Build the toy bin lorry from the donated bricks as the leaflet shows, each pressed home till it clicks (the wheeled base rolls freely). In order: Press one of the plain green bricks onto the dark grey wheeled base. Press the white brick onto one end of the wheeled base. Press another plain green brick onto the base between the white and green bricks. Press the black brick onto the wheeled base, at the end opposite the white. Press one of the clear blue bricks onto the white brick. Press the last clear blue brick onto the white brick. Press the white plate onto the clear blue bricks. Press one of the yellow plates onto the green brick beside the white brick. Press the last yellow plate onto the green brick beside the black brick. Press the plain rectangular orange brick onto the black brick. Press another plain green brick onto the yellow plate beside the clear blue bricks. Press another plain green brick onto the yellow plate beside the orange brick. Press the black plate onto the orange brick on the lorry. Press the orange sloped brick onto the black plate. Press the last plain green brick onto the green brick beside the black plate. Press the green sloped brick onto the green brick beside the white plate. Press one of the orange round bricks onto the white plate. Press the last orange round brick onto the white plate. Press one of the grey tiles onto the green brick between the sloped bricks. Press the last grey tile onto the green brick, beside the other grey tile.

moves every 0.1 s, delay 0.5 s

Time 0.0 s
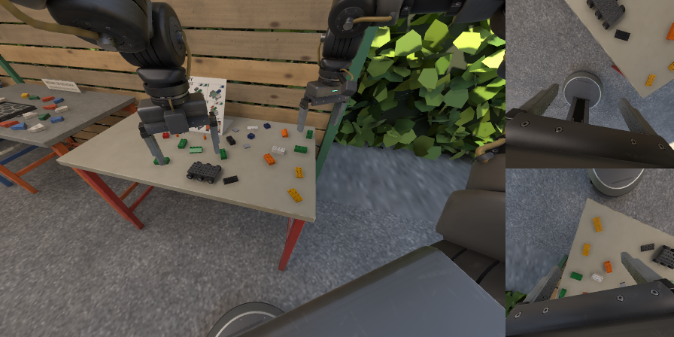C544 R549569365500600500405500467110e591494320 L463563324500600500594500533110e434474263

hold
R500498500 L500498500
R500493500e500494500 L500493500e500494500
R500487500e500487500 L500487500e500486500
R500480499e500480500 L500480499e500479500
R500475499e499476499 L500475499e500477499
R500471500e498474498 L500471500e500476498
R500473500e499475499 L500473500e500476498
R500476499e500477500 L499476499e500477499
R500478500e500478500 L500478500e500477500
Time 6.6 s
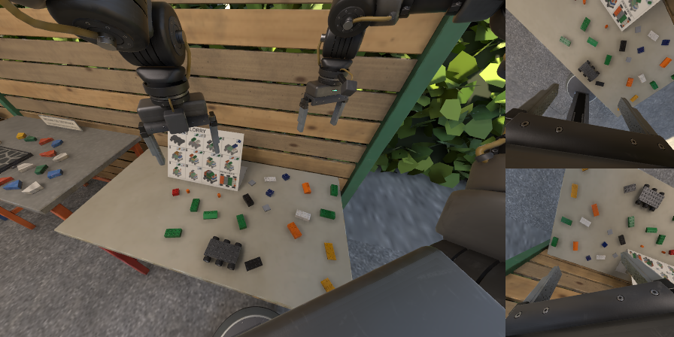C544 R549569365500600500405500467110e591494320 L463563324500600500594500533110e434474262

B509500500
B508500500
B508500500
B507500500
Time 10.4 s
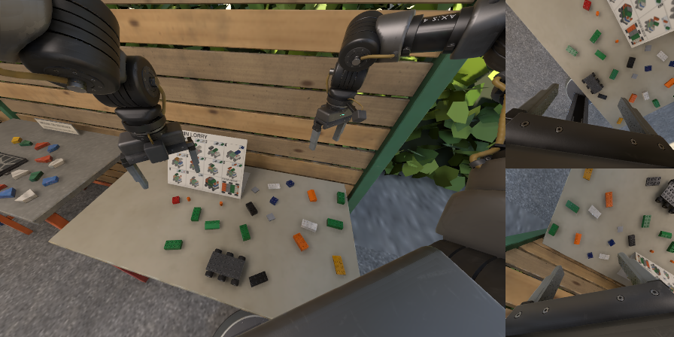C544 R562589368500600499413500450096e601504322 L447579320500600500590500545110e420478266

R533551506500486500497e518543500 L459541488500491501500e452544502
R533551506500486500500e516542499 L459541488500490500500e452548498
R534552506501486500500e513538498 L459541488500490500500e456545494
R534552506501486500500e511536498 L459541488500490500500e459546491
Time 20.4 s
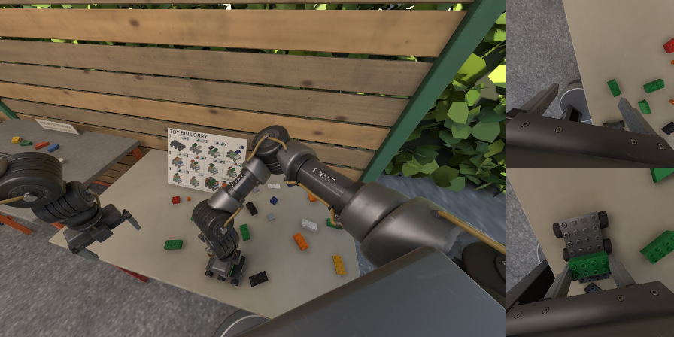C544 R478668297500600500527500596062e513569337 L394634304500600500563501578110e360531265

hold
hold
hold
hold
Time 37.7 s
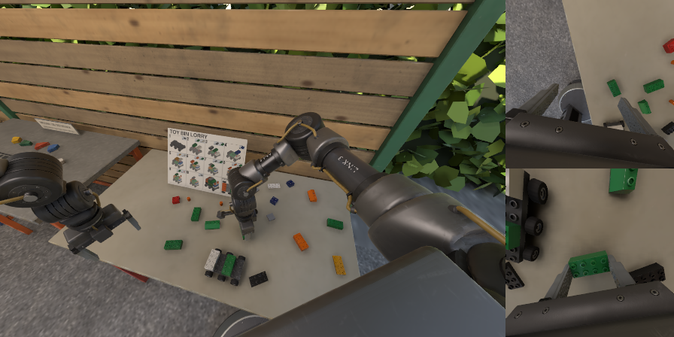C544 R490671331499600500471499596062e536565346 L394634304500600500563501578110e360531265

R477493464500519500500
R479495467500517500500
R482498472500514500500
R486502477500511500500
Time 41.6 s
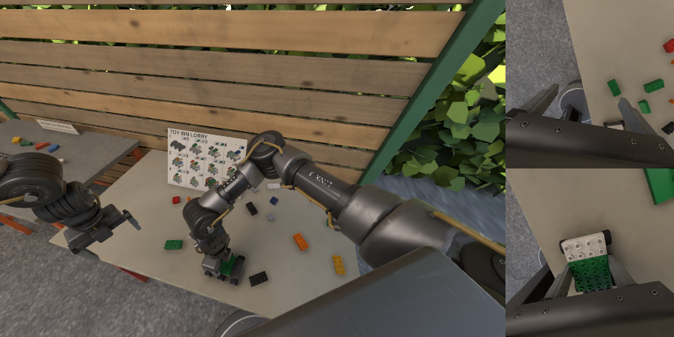C544 R470669300500600500527500596062e510571335 L393634304500600500563500578110e360532266

hold
R500500499
hold
hold
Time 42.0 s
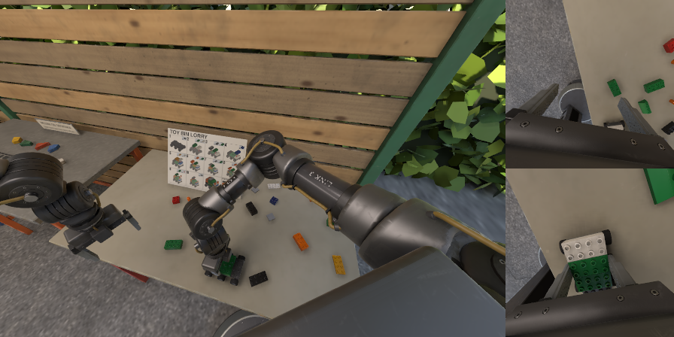C544 R470669300500600500527500596062e510571335 L393634304500600500563500578110e360532266

hold
R500488501
R502477504500498500503
R508475519500493500500
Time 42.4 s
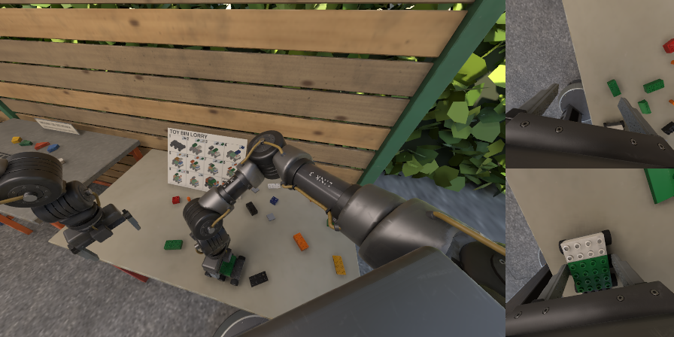C544 R470669299500600500527500596077e510571335 L394634304500600500563501578110e360531265

R516482535500486500504
R521491548500482500500
R524499553500481500500
R524504554500481500500
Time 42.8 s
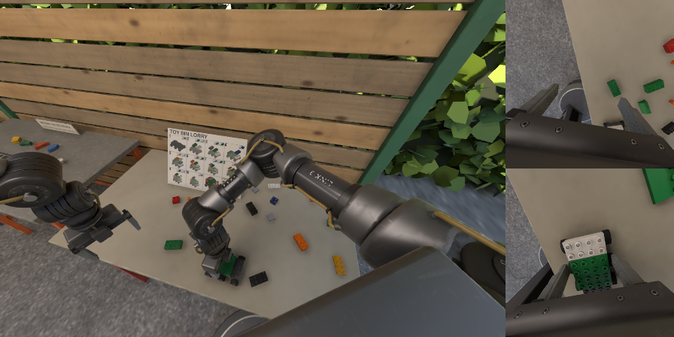C544 R470665300500600500526500597077e511568335 L394634304500600500563501578110e360531265

R524505554500480500504
R523505553500480500500e531490510
R524506553500480500500
R523506554500481500500
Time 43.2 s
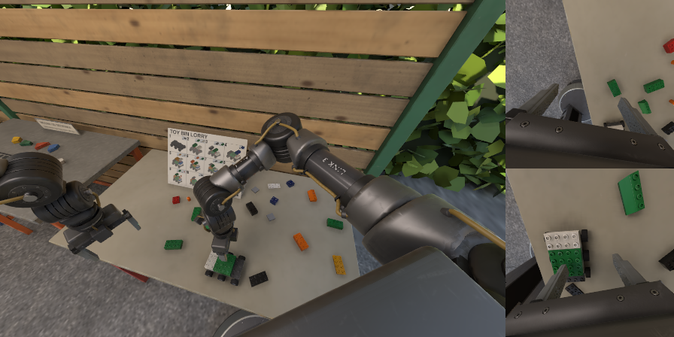C544 R476660313500600500508500600081e519562341 L394634304500600500563500578110e360531265

R523506553500481500500
R521508549501481500500
R519510544501483500500
R514511531501489500500
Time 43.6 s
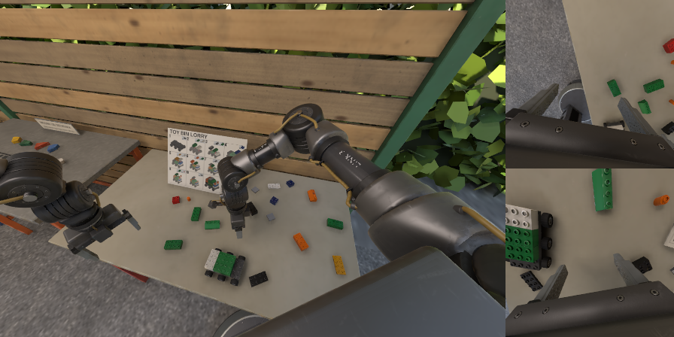C544 R487662337500600500479500598085e536557347 L394633304500600500563500578110e360531265

R508510518500494500500
R503507507
hold
hold
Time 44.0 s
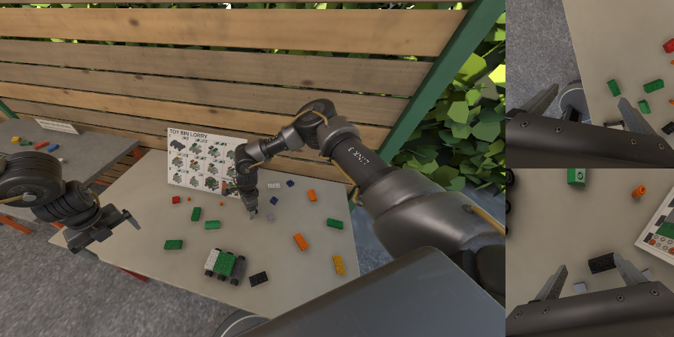C544 R494665354500600500458500591085e541557348 L393633304500600500563501578110e360531265

hold
hold
R502510499500501500500
R503519499
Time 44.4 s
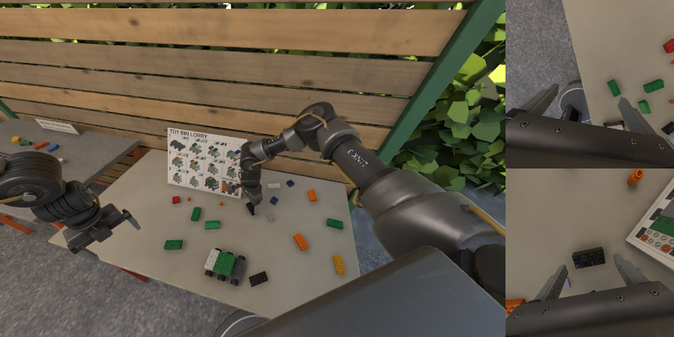C544 R497668361500600500451500587085e543559348 L394633304500600500563501578110e360531265

R503523499
R501518500
R500510500
hold
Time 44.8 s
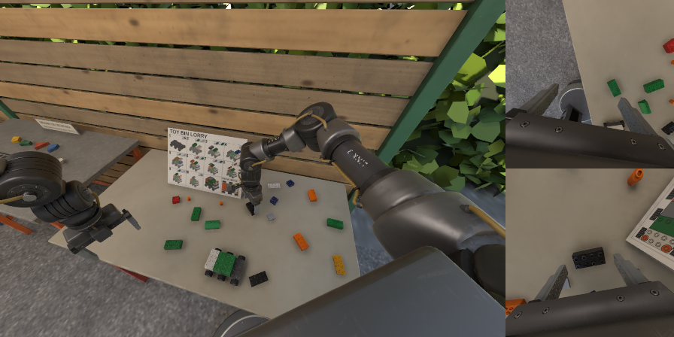C544 R497669361500600500451500587085e543560348 L394633304500600500563501578110e360531265

R500500500
R500500499500500500466
hold
R500500500
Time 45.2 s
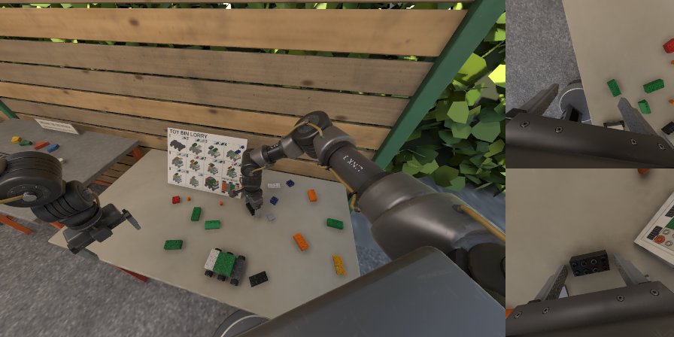C544 R498677361500600499451500587085e542565347 L394633304500600500563501578110e360531265

hold
hold
hold
hold
hold
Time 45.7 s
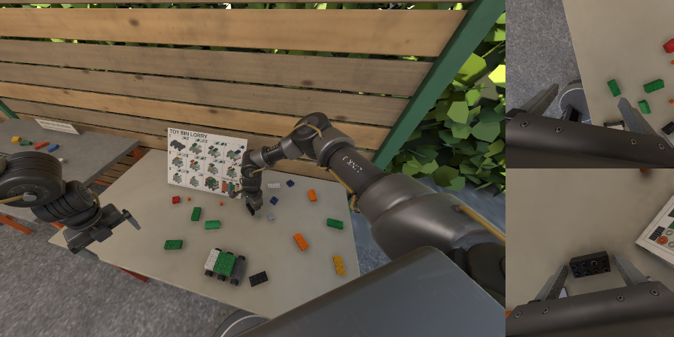C544 R498677361500600500451500587077e542565347 L394633304500600500563501578110e360531265

R500489500
R499477497501501500500
R497469486501506500500
R495470470500512500500
R493477457499516500500
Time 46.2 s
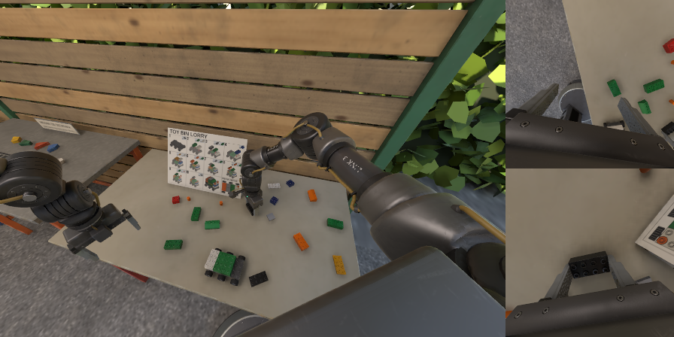C544 R498677361500600500451500587062e542565347 L394633304500600500563501578110e360531265

R491485449499518500500
R490492445500519500500
R489494444500519500500
R489494444499519500500
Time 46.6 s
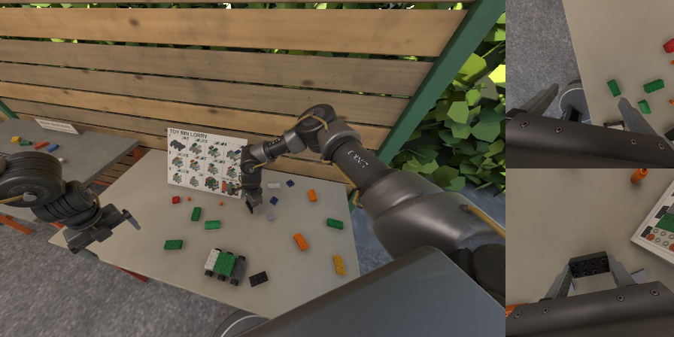C544 R497667355500600501458499591062e544558348 L394633304500600500563501578110e360531265

R490494444499519499500
R490494444499519500500
R490494445500519500500
R491496449500518500500
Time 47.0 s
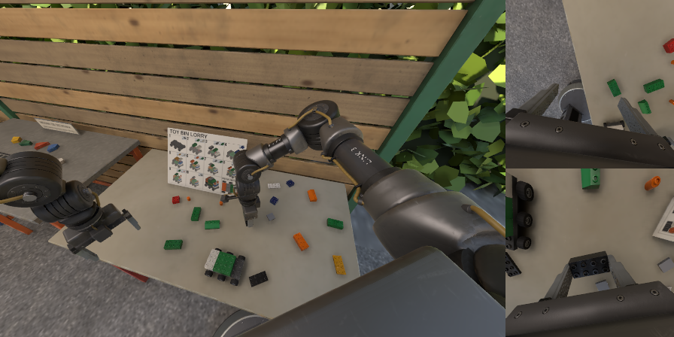C544 R493662335499600501482499598062e542558348 L394633304500600500563501578110e360531265

R491498454500516500500
R493501462500513500500
R495503470499510500500
R497505480
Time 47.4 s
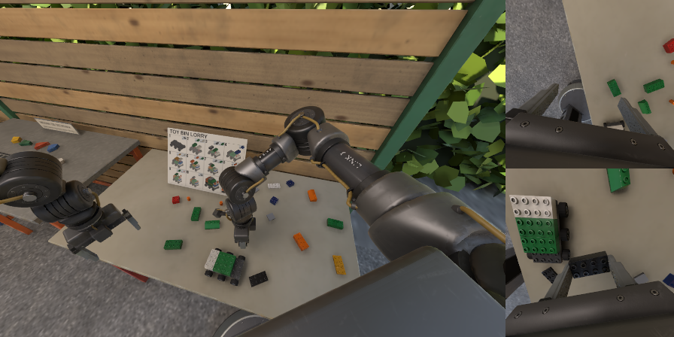C544 R490660316500600500504500600062e535560346 L394633304500600500563501578110e360531265

R498505488
R499504494
hold
hold
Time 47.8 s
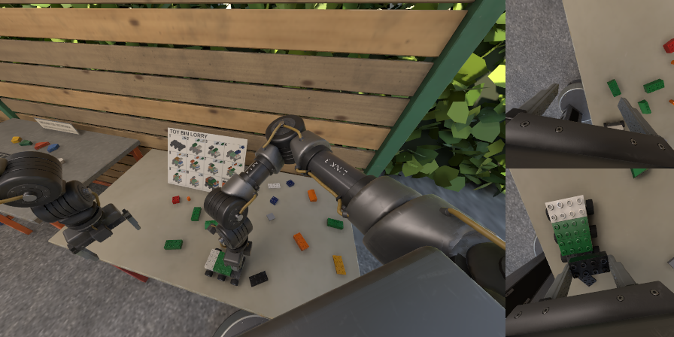C544 R486659299500600501524500597062e522564342 L394633304500600500563501578110e360531265

hold
hold
hold
hold
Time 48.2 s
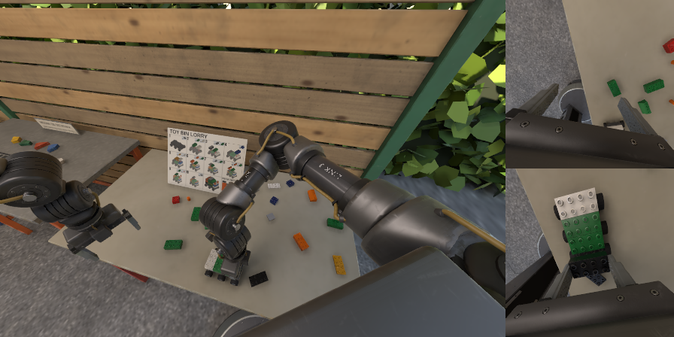C544 R485661295500600500527500596062e518567339 L394633304500600500563501578110e360531265

R501501501501501500500
R502503502
R502505501
R501507501
R500508500
R500508500
R499508499
R499509500
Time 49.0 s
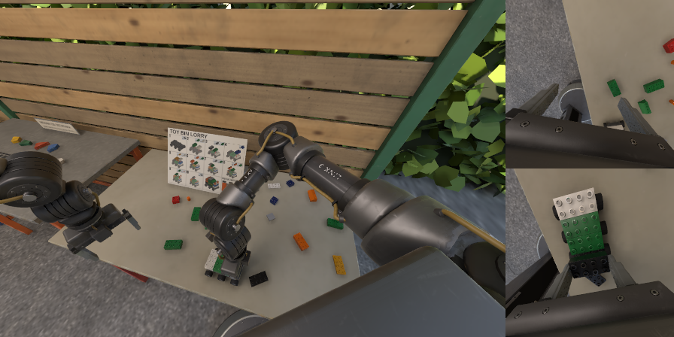C544 R486662295500600501527500596062e518568339 L394633304500600500563500578110e360531265

R499508500
R499506500
R499504499
hold
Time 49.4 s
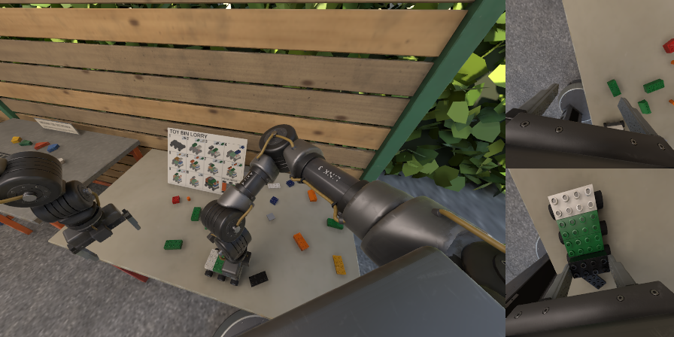C544 R486665295500600500527500596062e518570339 L394633304500600500563501578110e360531265

R500505499
R500508499
R501510500
R501512500
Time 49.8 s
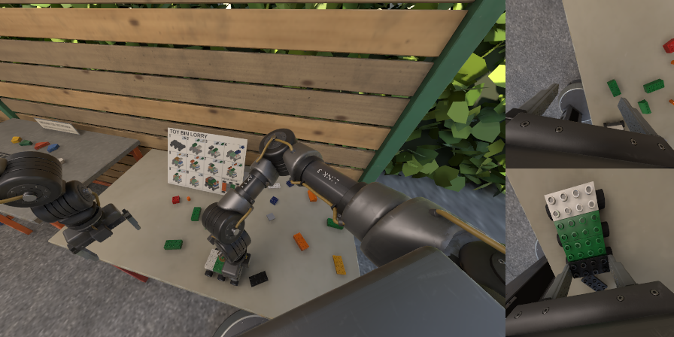C544 R485668295500600500527500596062e518573338 L394633304500600500563501578110e360531265

R501511500
hold
R501511500500500499500
hold
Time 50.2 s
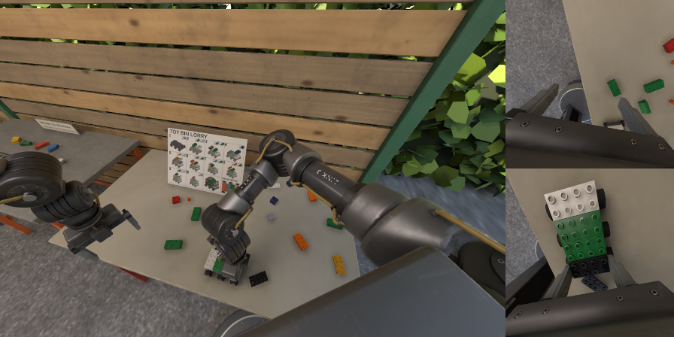C544 R485668295500600501527499596062e518573339 L393633304500600500563500578110e360531265

hold
hold
hold
hold
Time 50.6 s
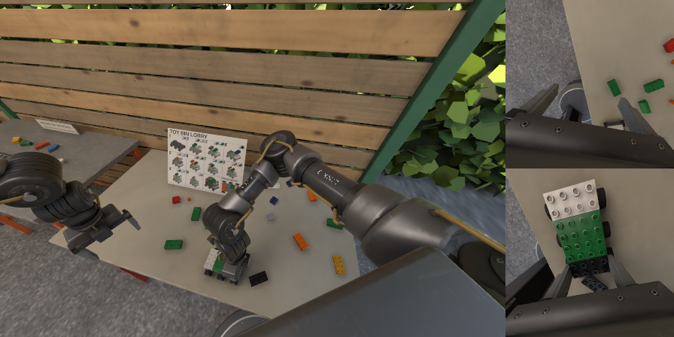C544 R485669296499600500527500596062e519574339 L393633304500600500563500578110e360531266

hold
hold
hold
hold
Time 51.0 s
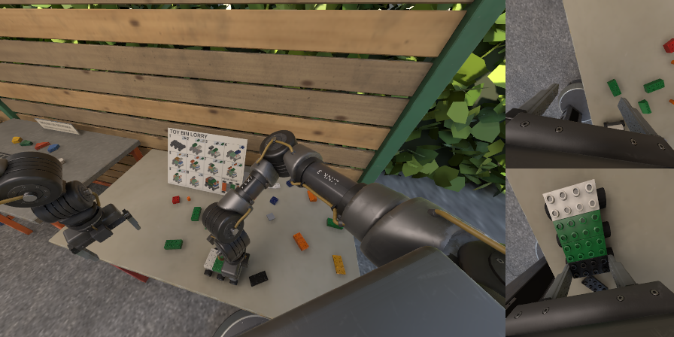C544 R485669296500600500527500596062e518574339 L393633304500600500563500578110e360531266

hold
hold
R502510500
R502506500
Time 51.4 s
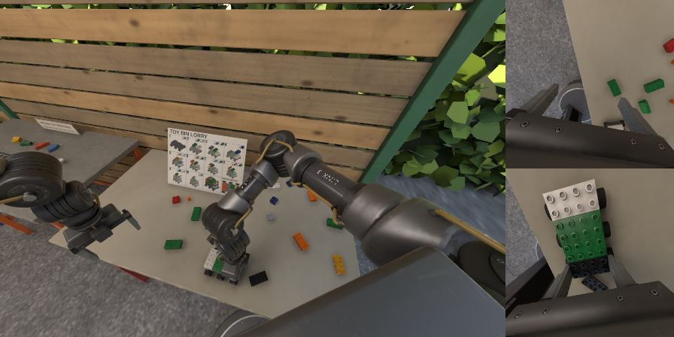C544 R485669296500600500527500596062e519574339 L393633304500600500563500578110e360531266

R502501500500500500515
R501500500
hold
hold
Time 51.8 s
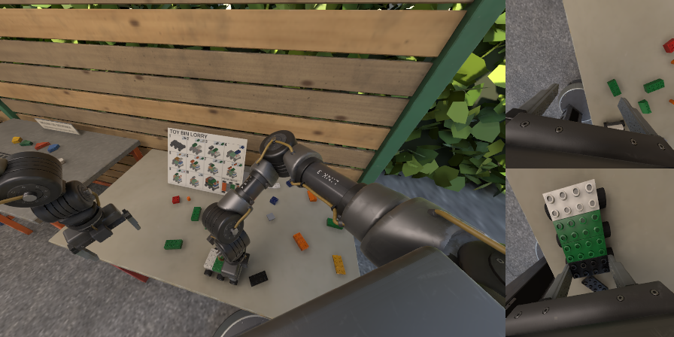C544 R485669296500600500527500596062e518574339 L393633304500600500563500578110e360531266

hold
hold
hold
R500489500e496487500
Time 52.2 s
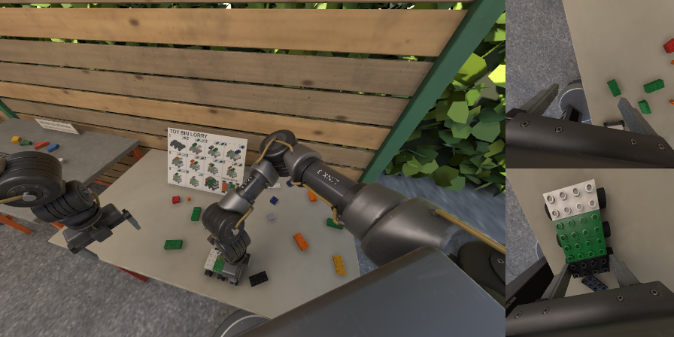C544 R485669295500600500527500596077e519573338 L394633304500600500563501578110e360531265

R502479503500501500496
R508475516500503500500
R517481532500505499492
R524489544500507500500
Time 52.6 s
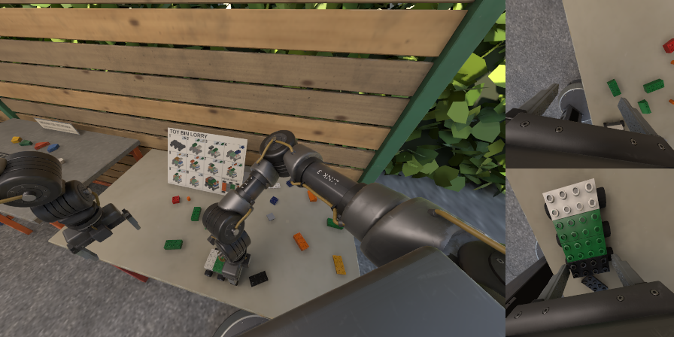C544 R485669295500600500527500596077e519573339 L394633304500600500563500578110e360531265

R526498549500508500495
R527503550500508500500
R526504550500507500495
R526504550500507500500
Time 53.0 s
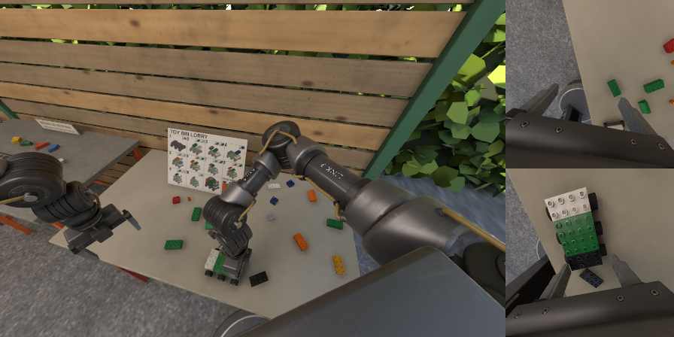C544 R487662299500600500530500596069e520568341 L394634304500600500563500578110e360532266

R526504550500508500496
R526504550500508500500
R526504550501508500500
R526504550501508500500e529494500
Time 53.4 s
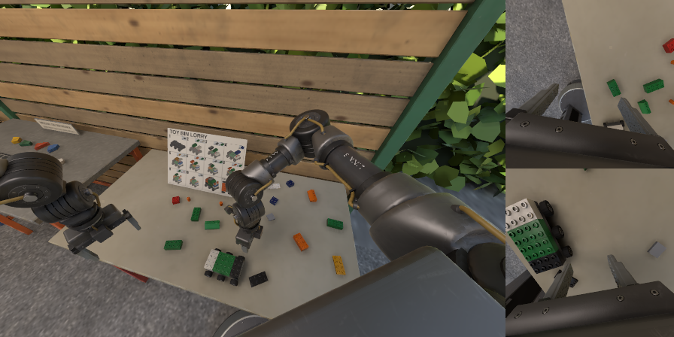C544 R497661317500600500539500592059e538563347 L393634304500600500563501578110e360531265

R526504550501508500500
R526504550500508500500
R526505549500507500500
R525507546500507500500
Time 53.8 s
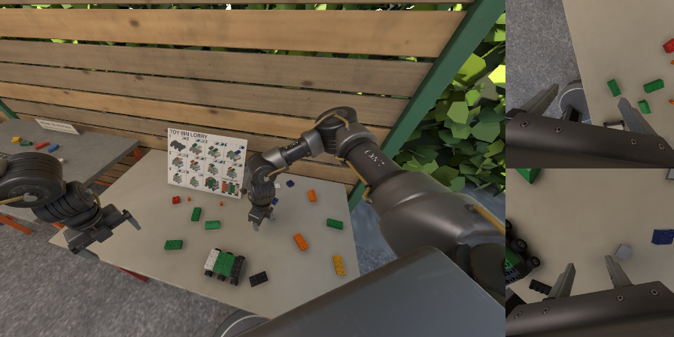C544 R507662337500600499548500587055e556562349 L393634304500600500563500578110e360531265

R522509540500506500500
R515511528501504500500
R508510516501502500500
R503507506
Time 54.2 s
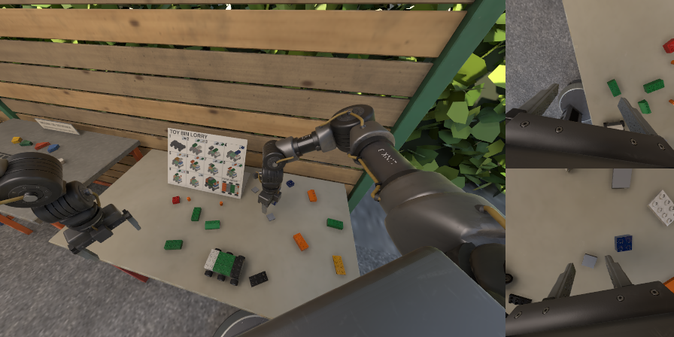C544 R518664357500600500558500582055e567560349 L394634304500600500563500578110e360531265

hold
hold
hold
hold
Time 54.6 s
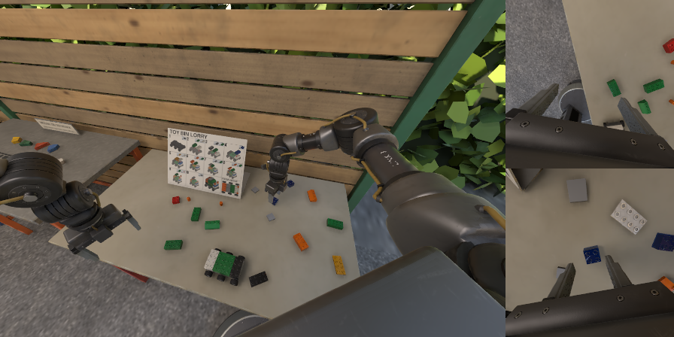C544 R525668371500600500563500578055e570562348 L393634304500600500563501578110e360531265

R500509499
R500518498500499500500
R500521498
R500516500
R500509500
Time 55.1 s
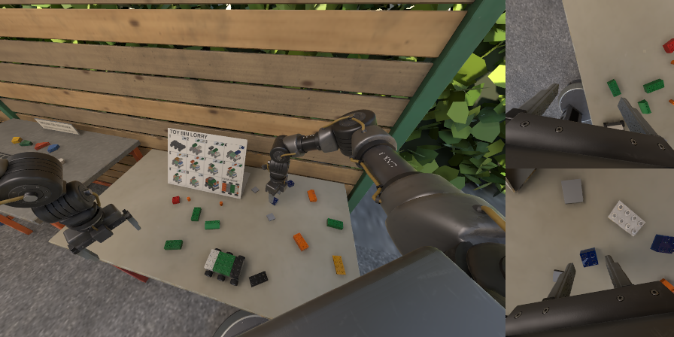C544 R526669372500600500563500577055e569564348 L394634304500600500563501578110e360531265

hold
hold
R500500500500500500464
hold
